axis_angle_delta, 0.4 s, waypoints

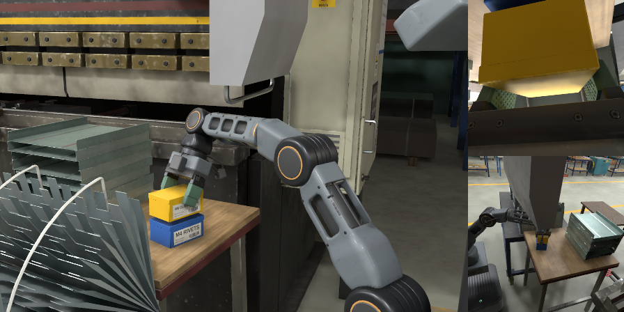R 567 -185 848, 17 45 -88, -93 36 0, 74. Camera 41 834 1225, 34 -91 -23, -94 -35 1

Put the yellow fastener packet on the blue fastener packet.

position: 0.0 0.0 -1.0; rotation: 0.10 -0.85 -0.51 0.3; gripper: 9.4
